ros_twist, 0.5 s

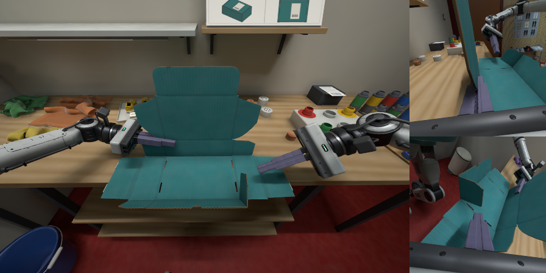R 419 -120 867, -13 82 -56, 74 45 50, 0. L 480 170 874, 13 -97 -20, -99 -15 6, 3. Base. Head 8 42. Camera 153 12 1211, 74 10 -67, 14 -99 0

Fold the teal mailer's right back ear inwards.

right_twist: {linear: {x: 0.115, y: -0.036, z: 0.014}, angular: {x: 0.03, y: -1.49, z: 1.13}}
right_gripper: {position: 0.001}
left_twist: {linear: {x: 0.000, y: 0.000, z: 0.000}, angular: {x: 0.00, y: 0.00, z: 0.00}}
left_gripper: {position: 0.000}
cmd_vel: {linear: {x: 0.000, y: 0.000}, angular: {z: 0.000}}
head: {pan: 0.00, tilt: 0.00}
